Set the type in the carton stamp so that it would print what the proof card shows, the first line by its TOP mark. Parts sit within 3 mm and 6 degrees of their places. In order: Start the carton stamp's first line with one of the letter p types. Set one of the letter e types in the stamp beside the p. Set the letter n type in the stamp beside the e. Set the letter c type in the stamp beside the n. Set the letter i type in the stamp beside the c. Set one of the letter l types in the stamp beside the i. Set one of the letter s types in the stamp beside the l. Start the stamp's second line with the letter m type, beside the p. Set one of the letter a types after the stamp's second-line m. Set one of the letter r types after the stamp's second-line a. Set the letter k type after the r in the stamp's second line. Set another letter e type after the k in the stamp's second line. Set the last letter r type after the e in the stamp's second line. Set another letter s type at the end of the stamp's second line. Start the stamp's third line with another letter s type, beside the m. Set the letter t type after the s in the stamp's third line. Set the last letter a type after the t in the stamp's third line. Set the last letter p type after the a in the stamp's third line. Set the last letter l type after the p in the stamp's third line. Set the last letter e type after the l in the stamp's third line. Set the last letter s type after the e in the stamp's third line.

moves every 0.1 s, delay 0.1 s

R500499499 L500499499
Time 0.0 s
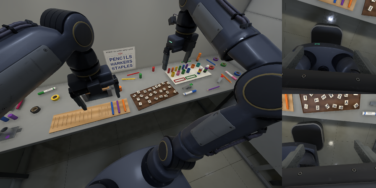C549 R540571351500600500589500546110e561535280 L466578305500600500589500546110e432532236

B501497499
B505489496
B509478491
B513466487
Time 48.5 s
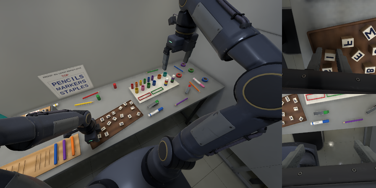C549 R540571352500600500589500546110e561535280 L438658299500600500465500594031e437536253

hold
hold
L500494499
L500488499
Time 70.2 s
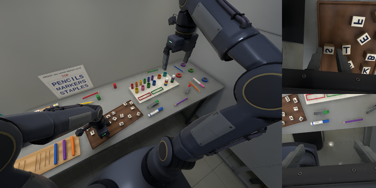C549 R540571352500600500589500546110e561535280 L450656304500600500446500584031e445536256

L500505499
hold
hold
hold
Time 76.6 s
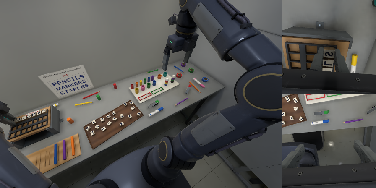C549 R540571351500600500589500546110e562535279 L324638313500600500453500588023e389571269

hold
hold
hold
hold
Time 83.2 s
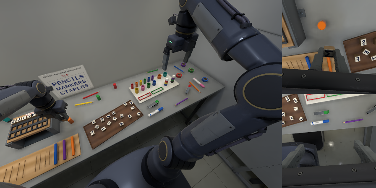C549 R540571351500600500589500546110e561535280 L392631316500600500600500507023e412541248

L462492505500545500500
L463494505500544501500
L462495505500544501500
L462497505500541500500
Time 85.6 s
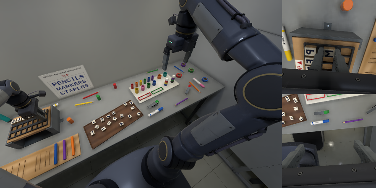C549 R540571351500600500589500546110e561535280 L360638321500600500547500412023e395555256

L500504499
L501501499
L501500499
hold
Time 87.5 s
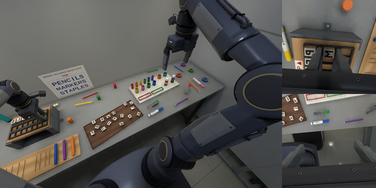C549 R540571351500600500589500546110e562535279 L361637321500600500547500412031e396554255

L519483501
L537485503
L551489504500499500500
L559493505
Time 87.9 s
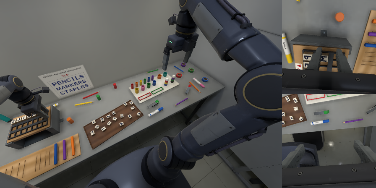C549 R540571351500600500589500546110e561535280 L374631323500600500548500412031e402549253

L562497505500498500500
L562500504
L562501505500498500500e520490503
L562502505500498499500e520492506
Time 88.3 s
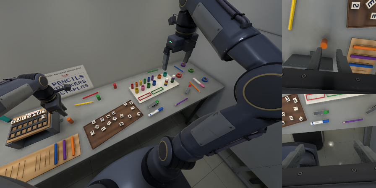C549 R540571351500600500589500546110e561535280 L400631325499600500550501413031e410544252

L563503505500498499500
L561505504500498500500
L562506505500498500500
L561507505500498499500
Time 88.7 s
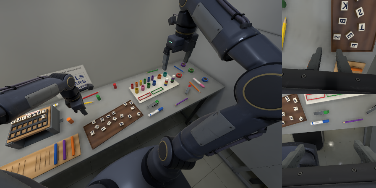C549 R540571351500600500589500546110e561535280 L427633328499600500553500415031e418542257

L560507505500498499500
L560509504500498500500
L560511504500498500500
L560513504500498500500
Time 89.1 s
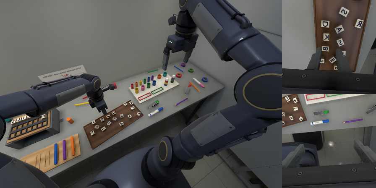C549 R540571351500600500589500546110e561535280 L453637330499600500555500417031e428543265

L559516505500498499500
L557519505
L547522503501499499500
L537524502501499500500
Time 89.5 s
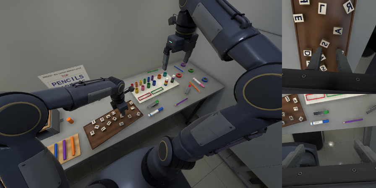C549 R540571351500600500589500546110e561535279 L476645332500600500557500418031e440547275

L521520501
L509514500
L501507499
hold
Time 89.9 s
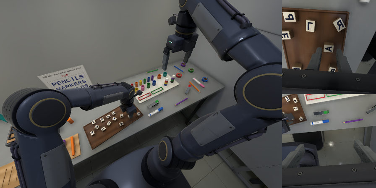C549 R540571351500600500589500546110e561535279 L482652333499600500558500418031e445550279

hold
L500499499
L500500499
L499507499
L498513499
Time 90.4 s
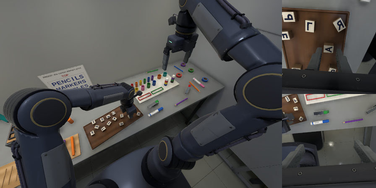C549 R540571351500600500589500546110e561535280 L482653333500600500558500418031e445551280

L499514499
L500509499
L499505499
hold
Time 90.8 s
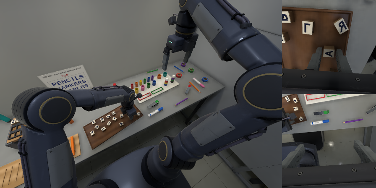C549 R540571351500600500589500546110e561535279 L482658333500600500558500418031e446552282

hold
hold
L500499499500499500469
hold
hold
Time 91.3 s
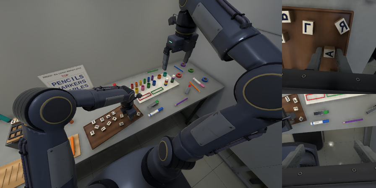C549 R540571351500600500589500546110e561535279 L482658333500600500558500419031e446552282

hold
hold
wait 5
L499499498
hold
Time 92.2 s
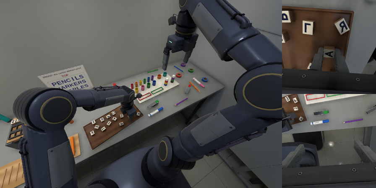C549 R540571351500600500589500546110e561535279 L482658333500600500558500419023e446552281

hold
hold
L500493499
L498484499
L490472498
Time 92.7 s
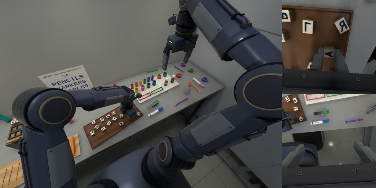C549 R540571351500600500589500546110e561535279 L482656333500600500558500419023e445551280

L478465496
L460467494500501500500
L447474493
L438479492500501500500
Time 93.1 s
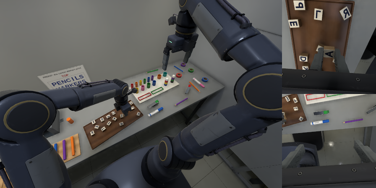C549 R540571351500600500589500546110e561535279 L469643331500600500558500418023e434545270

L438483492500502500500
L437485492500502500500
L437487492500502500500
L437489492500502501500
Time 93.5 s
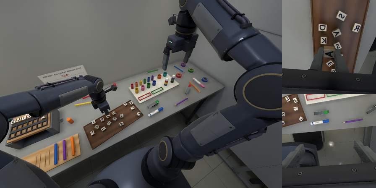C549 R540571351500600500589500546110e561535280 L443636328501600501556500417023e421542260

L435490492500502501500
L436491492500502500500
L436492492500502500500
L438493492500503501500
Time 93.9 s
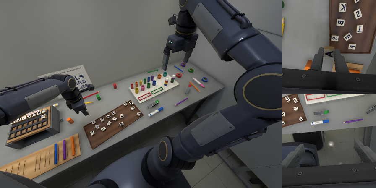C549 R540571351500600500589500546110e561535280 L415632325501600500553500415023e413542252

L436494492500503501500
L436495492500502500500
L436496492500502500500
L436496492500502501500
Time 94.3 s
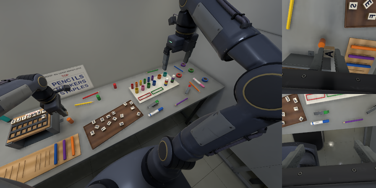C549 R540571351500600500589500546110e561535280 L387630322501600500550500413023e405546250

L439497492500502501500
L445500493
L453502494500501500500
L468503496
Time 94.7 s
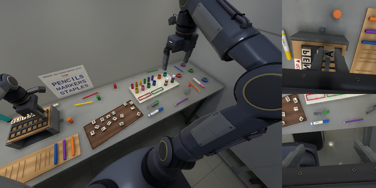C549 R540571351500600500589500546110e561535280 L362629319500600500547500412023e398552253

L482504497
L493502498
hold
hold
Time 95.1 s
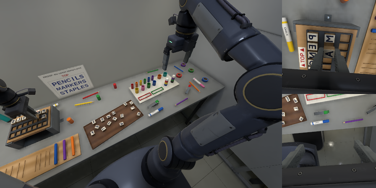C549 R540571351500600500589500546110e561535279 L355631318500600500547500412023e396554254

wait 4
L501499500
hold
hold
L501500499
hold
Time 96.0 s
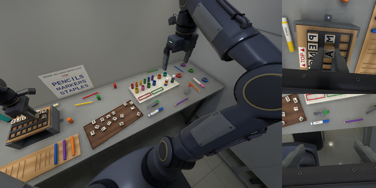C549 R540571351500600500589500546110e561535279 L355631318500600500547500412023e396554254

L501503499
L500510499
L500514499
L500513499
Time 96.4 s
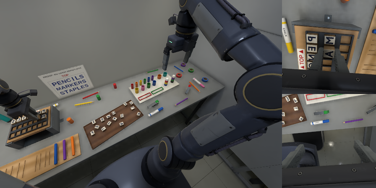C549 R540571351500600500589500546110e562535279 L355635318500600500547500412023e395555254

L501512500
L501512499
L501511499
L501509499
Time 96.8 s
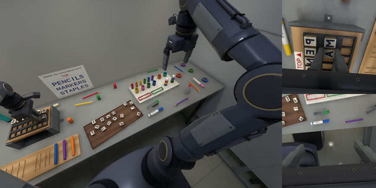C549 R540571351500600500589500546110e561535280 L355638319500600500547500412023e394555255

L501506499
L501503499
L501501499
L501500499
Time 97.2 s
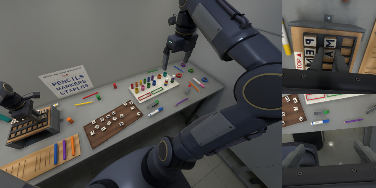C549 R540571352500600500589500546110e561535280 L355638319500600500547500412023e394555255

hold
hold
L501500499500500500510
L501500499500500500508
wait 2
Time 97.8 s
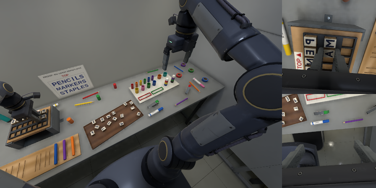C549 R540571351500600500589500546110e561535280 L355638318500600500547500412031e395555255

hold
hold
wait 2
L501492500
L504485500500499500500
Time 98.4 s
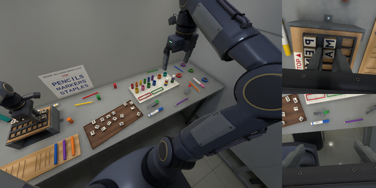C549 R540571351500600500589500546110e562535279 L355638318500600500547500412031e395555255

L520483499500495500500
L539486499500491500500
L555490500500486500500
L562494500500481500500
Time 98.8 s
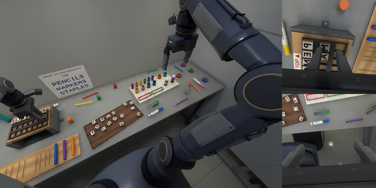C549 R540571351500600500589500546110e562535279 L367632319500600500556500417031e402548251

L563498499500477500500
L566500499500474500500
L565502500500473499500
L565503500500474499500
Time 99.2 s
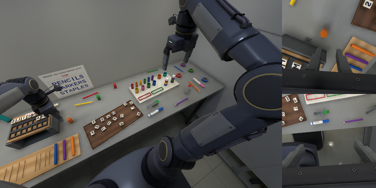C549 R540571351500600500589500546110e561535280 L395631319499600500581500441031e411541248

L563505499500474500500
L565506500500473500500
L564508500500473499500
L564509500500473499500
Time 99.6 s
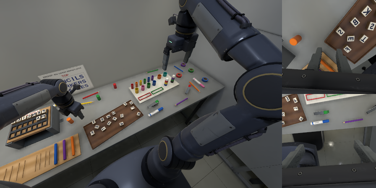C549 R540571351500600500589500546110e561535280 L422634319499600500597501476031e420539250

L563511499500473499500e529497514
L562513499500474499500
L562516500500475500500
L558519500500478500500
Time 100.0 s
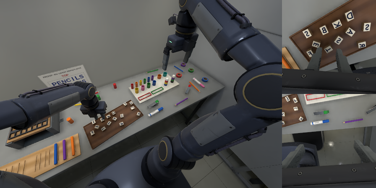C549 R540571351500600500589500546110e561535280 L449639319500600500599500515031e433538257

L550524499501482499500
L537525499501486499500
L523522499500491499500
L510516500500496500500
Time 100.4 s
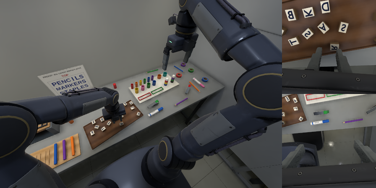C549 R540571351500600500589500546110e561535280 L469649319500600500592500539031e445541265

L502508499
hold
hold
hold
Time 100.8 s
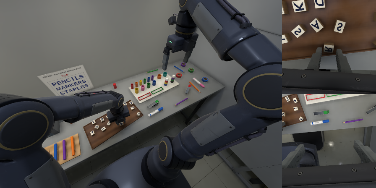C549 R540571351500600500589500546110e561535280 L470652320499600500591501540031e446541266

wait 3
L499500499
hold
hold
L499499499
hold
L499503499
L499510498
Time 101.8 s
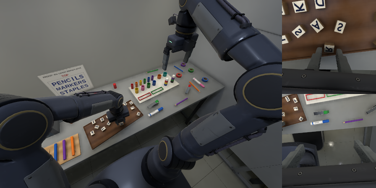C549 R540571351500600500589500546110e561535280 L470653320500600500592500540031e446542267

L499514498500499499500
L500512499
L500508499501500500500
hold
